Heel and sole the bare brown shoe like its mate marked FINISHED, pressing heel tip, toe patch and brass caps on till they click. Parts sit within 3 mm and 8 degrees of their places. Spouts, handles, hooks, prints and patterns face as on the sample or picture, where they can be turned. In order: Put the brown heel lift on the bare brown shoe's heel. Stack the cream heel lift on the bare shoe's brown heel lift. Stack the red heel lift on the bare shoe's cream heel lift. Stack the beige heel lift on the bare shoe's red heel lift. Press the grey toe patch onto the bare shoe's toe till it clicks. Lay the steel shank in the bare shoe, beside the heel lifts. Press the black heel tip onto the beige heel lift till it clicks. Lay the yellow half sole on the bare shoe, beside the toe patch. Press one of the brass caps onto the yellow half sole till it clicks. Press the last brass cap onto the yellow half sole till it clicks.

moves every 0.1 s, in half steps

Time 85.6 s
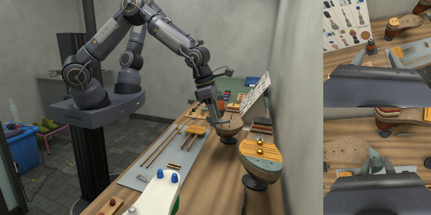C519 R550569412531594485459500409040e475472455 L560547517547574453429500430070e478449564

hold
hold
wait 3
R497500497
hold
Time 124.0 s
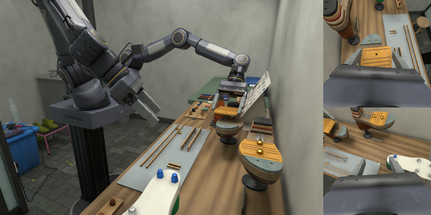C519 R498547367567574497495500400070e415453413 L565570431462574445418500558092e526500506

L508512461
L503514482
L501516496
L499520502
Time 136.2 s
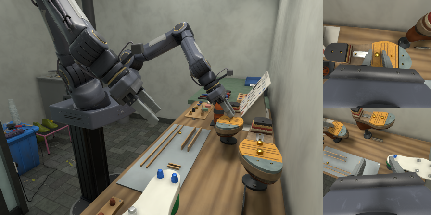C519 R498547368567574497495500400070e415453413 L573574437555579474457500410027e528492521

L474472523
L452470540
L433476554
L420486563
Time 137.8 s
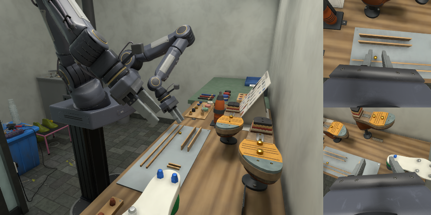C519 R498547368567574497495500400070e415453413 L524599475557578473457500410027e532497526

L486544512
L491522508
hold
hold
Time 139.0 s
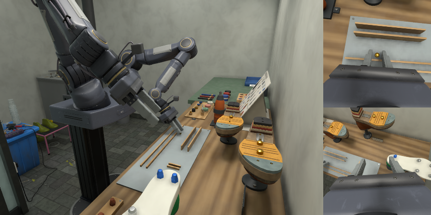C519 R498547368567574497495500400070e415453413 L524612476557577473457500410027e535511523

hold
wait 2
L497498501500500500473
hold
hold
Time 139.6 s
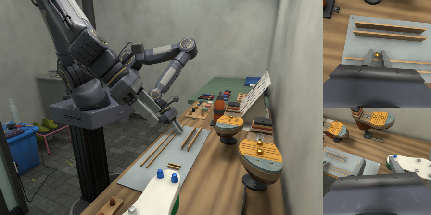C519 R498547368567574497495500400070e415453413 L524613476557578473457500410017e535511523

hold
hold
hold
L503486499
L507464492
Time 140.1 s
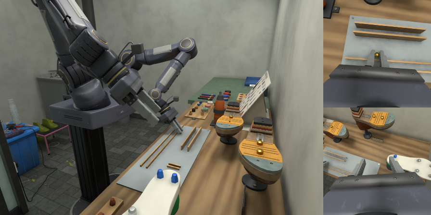C519 R498547368567574497495500400070e415453413 L524612476557578473457500410014e535510523

L514438481
L523416474
L530404463
L537402455
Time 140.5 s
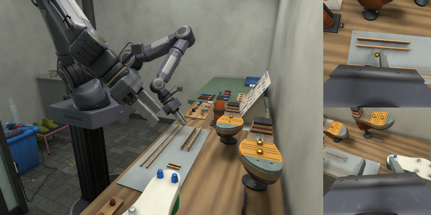C519 R498547368567574497495500400070e415453413 L529596470557578473457500410014e531494527

L544410447
L553418439
L557430432
L561440427
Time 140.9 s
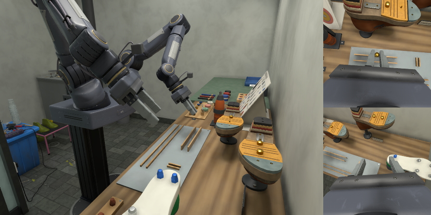C519 R498547368567574497495500400070e415453413 L540579457557578473457500410014e524481529

L564452423
L567462418
L569472419
L567480418
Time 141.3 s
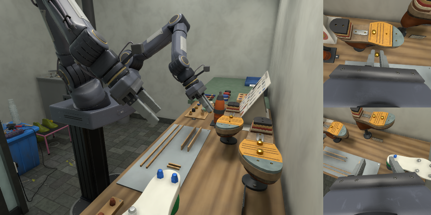C519 R498547368567574497495500400070e415453413 L554571440557578473458500409014e523483522

L557488432
L543494450
L525498472
hold
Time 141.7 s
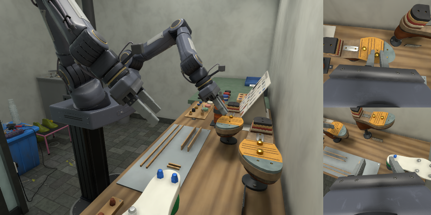C519 R498547367567574497495500400070e415453413 L564569428557578473457500410014e524489514

L502498501
hold
hold
L512504495
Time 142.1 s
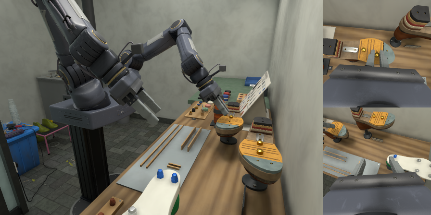C519 R498547368567574497495500400070e415453413 L564569428557578473457500410014e524489514

L524508491
L522512490
L512512495
L504516499
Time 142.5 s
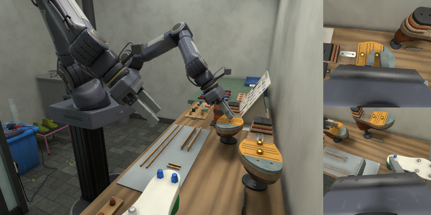C519 R498547367567574497495500400070e415453413 L568572425557578473457500410014e525493512

L501516503
L499516502
L499518502
L501518503
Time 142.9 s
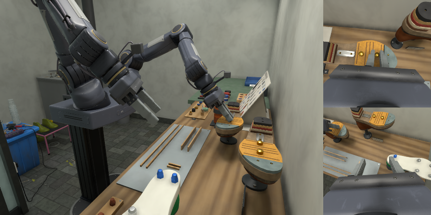C519 R497547368567574497495500400070e415453413 L568575425557577473457500410014e526494511

L506520500
L506526500
L509530499e509526497
L509532499
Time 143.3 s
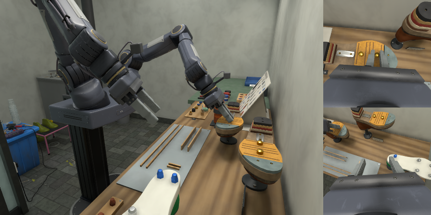C519 R497547368567574497495500400070e416453412 L568575425558577473457500410014e526496511

hold
L506526500
hold
L506524500
L504516501
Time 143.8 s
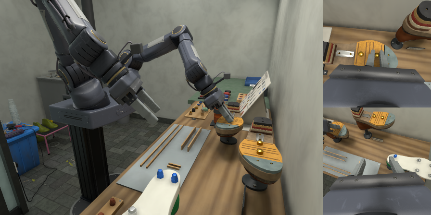C519 R497547368567574497495500400070e416454412 L569576425558577473457500410014e527496511

L501508503
L499502502
L499496504
L497494501
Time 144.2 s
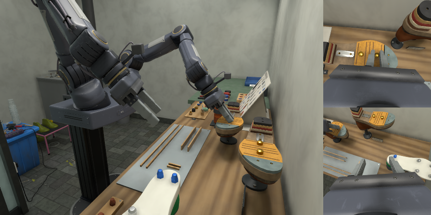C519 R498547367567574497495500400070e416454413 L569576425557578473457500410014e527496511

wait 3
L499494504500500500510
L499494504500500500508
hold
hold
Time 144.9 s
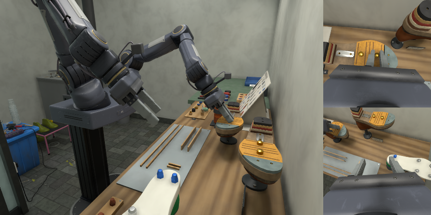C519 R498547367567574497495500400070e415453413 L569576425557578473457500410018e527496512

L497496503
hold
L499498502
L497482503
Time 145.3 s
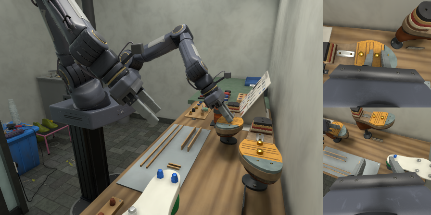C519 R497547368567574497495500400070e415453413 L568575425557578473457500410022e526495512

L494460506
L482440511
L469428518
L451430524
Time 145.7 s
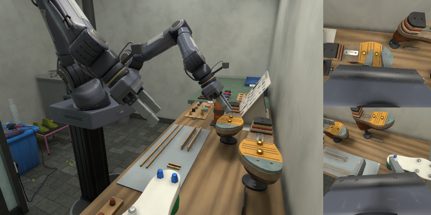C519 R498547367567574497495500400070e415453413 L566566427557578473457500410022e524488515

L438438531
L431450533
L433464534
L447476530
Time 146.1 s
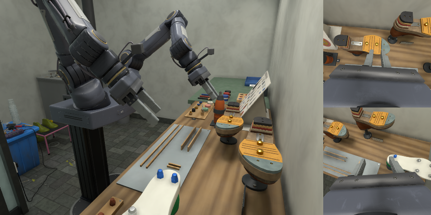C519 R497547368567574497495500400070e415453413 L552553433557577473457500410022e519477522

L464486520
L482494509
L492498504
hold
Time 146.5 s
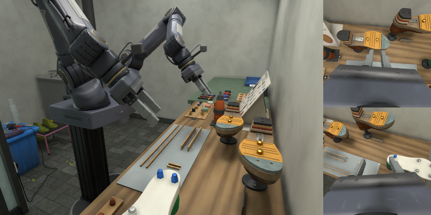C519 R498547367567574497495500400070e415453413 L547551435557578473457500410022e518474523

hold
hold
hold
hold
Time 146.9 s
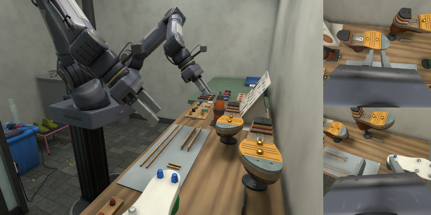C519 R498547368567574497495500400070e415453413 L547552435557578473457500410022e518474523

hold
hold
hold
hold
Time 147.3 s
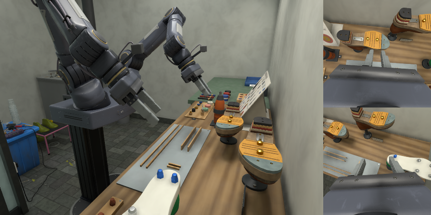C519 R498547368567574497495500400070e415453413 L547552435557578473457500410022e518474523

done
